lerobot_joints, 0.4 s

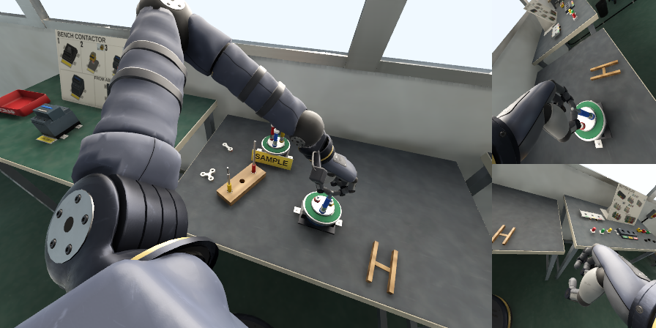R joints 26 132 -48 131 134 -19 -6, 360 -399 241, 0 26 -97, 100 0 0, 11, tips 17 28 106, 18 66 108, 6 43 74, -10 40 66, -21 39 59. L joints 124 48 -142 121 74 -23 33, 479 159 149, 0 0 -100, -70 72 0, 0, tips 17 -37 106, 19 -54 108, 7 -45 63, -10 -43 56, -22 -41 51. Torso joints 675. Base. Head 50 47. Camera 102 62 606, 44 52 -73, 76 -65 0
{"right_j1.pos": 25.9, "right_j2.pos": 131.6, "right_j3.pos": -47.8, "right_j4.pos": 130.6, "right_j5.pos": 134.4, "right_j6.pos": -19.4, "right_j7.pos": -5.7, "right_grip.pos": 12, "right_thumb_x.pos": 16.7, "right_thumb_y.pos": 28.5, "right_thumb_z.pos": 105.8, "right_index_x.pos": 17.6, "right_index_y.pos": 65.7, "right_index_z.pos": 107.6, "right_middle_x.pos": 6.3, "right_middle_y.pos": 43.4, "right_middle_z.pos": 74.2, "right_ring_x.pos": -9.8, "right_ring_y.pos": 39.7, "right_ring_z.pos": 65.8, "right_little_x.pos": -21.3, "right_little_y.pos": 39.0, "right_little_z.pos": 59.2, "left_j1.pos": 123.6, "left_j2.pos": 48.3, "left_j3.pos": -142.2, "left_j4.pos": 121.0, "left_j5.pos": 74.4, "left_j6.pos": -23.0, "left_j7.pos": 33.2, "left_grip.pos": 0, "left_thumb_x.pos": 17.1, "left_thumb_y.pos": -36.9, "left_thumb_z.pos": 106.0, "left_index_x.pos": 18.9, "left_index_y.pos": -54.5, "left_index_z.pos": 108.1, "left_middle_x.pos": 6.7, "left_middle_y.pos": -45.0, "left_middle_z.pos": 63.0, "left_ring_x.pos": -10.0, "left_ring_y.pos": -42.6, "left_ring_z.pos": 55.7, "left_little_x.pos": -21.7, "left_little_y.pos": -41.1, "left_little_z.pos": 50.9, "t1.pos": 674.9, "forward.pos": 0.0, "left.pos": 0.0, "turn_left.pos": 0.0, "pan.pos": 49.6, "tilt.pos": 46.9}

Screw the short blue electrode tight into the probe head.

{"right_j1.pos": 26.1, "right_j2.pos": 131.5, "right_j3.pos": -48.0, "right_j4.pos": 130.4, "right_j5.pos": 134.4, "right_j6.pos": -19.6, "right_j7.pos": -5.9, "right_grip.pos": 11, "right_thumb_x.pos": 16.9, "right_thumb_y.pos": 28.6, "right_thumb_z.pos": 105.8, "right_index_x.pos": 17.5, "right_index_y.pos": 66.0, "right_index_z.pos": 107.5, "right_middle_x.pos": 6.3, "right_middle_y.pos": 43.4, "right_middle_z.pos": 74.3, "right_ring_x.pos": -9.8, "right_ring_y.pos": 39.8, "right_ring_z.pos": 65.1, "right_little_x.pos": -21.1, "right_little_y.pos": 38.9, "right_little_z.pos": 59.2, "left_j1.pos": 115.3, "left_j2.pos": 51.8, "left_j3.pos": -131.7, "left_j4.pos": 114.1, "left_j5.pos": 108.3, "left_j6.pos": -28.7, "left_j7.pos": -18.8, "left_grip.pos": 0, "left_thumb_x.pos": 20.1, "left_thumb_y.pos": -52.8, "left_thumb_z.pos": 96.1, "left_index_x.pos": 21.7, "left_index_y.pos": -39.6, "left_index_z.pos": 97.6, "left_middle_x.pos": 6.7, "left_middle_y.pos": -45.1, "left_middle_z.pos": 63.0, "left_ring_x.pos": -10.1, "left_ring_y.pos": -42.9, "left_ring_z.pos": 55.4, "left_little_x.pos": -21.3, "left_little_y.pos": -41.2, "left_little_z.pos": 50.8, "t1.pos": 674.9, "forward.pos": 0.0, "left.pos": 0.0, "turn_left.pos": 0.0, "pan.pos": 49.5, "tilt.pos": 46.9}
